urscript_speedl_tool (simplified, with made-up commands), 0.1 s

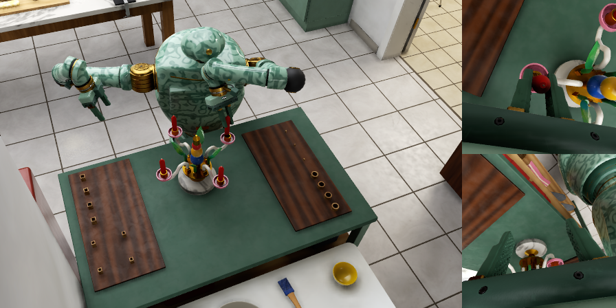R -433 1268 1218, 34 94 -3, 11 0 99, 70. L 43 1268 1172, 28 87 -41, -83 0 -56, 18. Base. Camera 1509, 3 78 63, 100 -4 0

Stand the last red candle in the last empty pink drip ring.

right: speedl(in_tool([0.000, 0.000, 0.000, 0.00, 0.00, 0.00]), a=5)
right: rq_move(92)
left: speedl(in_tool([0.017, -0.001, 0.018, -0.02, -0.01, -0.01]), a=5)
left: rq_move(233)
set_base([0.000, 0.000, 0.00])
